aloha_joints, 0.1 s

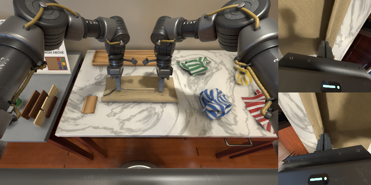R joints 99 3 -124 68 -72 41 -117, 521 -111 875, -40 1 -92, 92 -1 -40, 2. L joints 99 1 -126 67 -71 43 63, 525 105 875, -40 0 -92, -92 0 40, 2. Torso joints 707. Base. Head 0 54. Camera 123 0 1393, 58 0 -81, 0 -100 0
[1.732, 0.019, -2.202, 1.173, -1.232, 0.756, 1.095, 0.02, 1.719, 0.049, -2.158, 1.194, -1.264, 0.721, -2.040, 0.02, 0.707, 0.000, 0.000, 0.000, 0.001, 0.950]

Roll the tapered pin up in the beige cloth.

[1.712, -0.034, -2.269, 1.061, -1.239, 0.840, 1.024, 0.00, 1.703, -0.004, -2.226, 1.084, -1.270, 0.803, -2.120, 0.00, 0.707, 0.000, 0.000, -0.001, 0.004, 0.950]
